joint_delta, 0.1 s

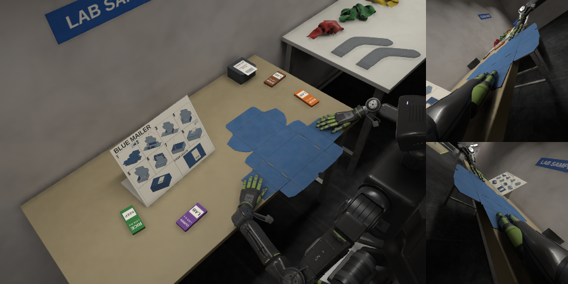R joints 0 53 -2 100 101 -56 -60, 433 -290 800, 21 30 -93, 51 77 37, 31, tips 56 104 75, 26 145 95, 3 155 100, -17 145 95, -40 123 85. L joints 6 53 -9 98 102 -57 -61, 444 277 802, 19 -31 -93, -47 80 -37, 30, tips 56 -104 75, 26 -144 96, 4 -154 101, -18 -145 97, -39 -121 88. Torso joints 369. Base. Camera -117 914 2186, 51 -40 -76, -68 -73 -7

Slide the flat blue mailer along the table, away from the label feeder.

R459512513532492510516485t500500500i501496504m502495506r500498503l500500500 L466516512520501503502485t501500500i501503503m501507508r501503503l500499498 B500500500
